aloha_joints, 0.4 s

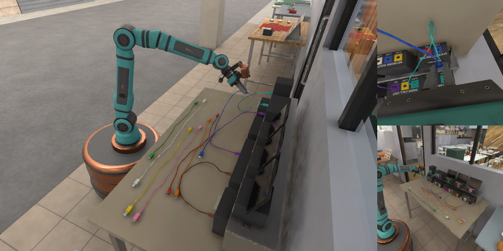R joints -9 5 103 -26 29 35, 847 79 150, 72 -10 -68, 14 99 0, 15. Camera 773 -1183 783, -17 79 -60, 98 22 1
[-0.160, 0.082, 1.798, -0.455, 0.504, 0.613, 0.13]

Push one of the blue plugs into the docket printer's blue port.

[-0.154, 0.172, 1.758, -0.583, 0.497, 0.780, 0.00]
